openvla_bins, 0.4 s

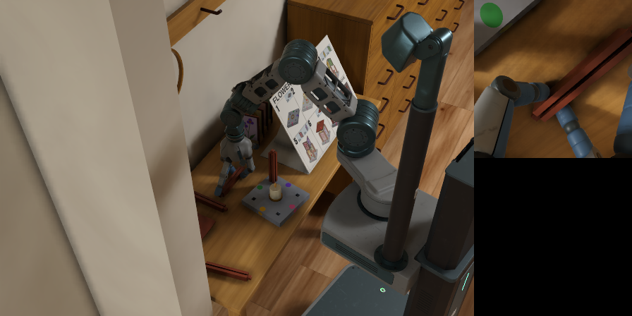R 3 47 1966, 5 72 70, -85 -33 41, 18, tips 0 -19 158, 124 0 138, 0 17 158, -124 0 138. Base. Camera 2224, -6 -71 -70

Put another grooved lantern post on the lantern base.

126 119 118 128 128 128 25 128 128 128 127 128 129 128 128 128 129 128 129 128 128 128
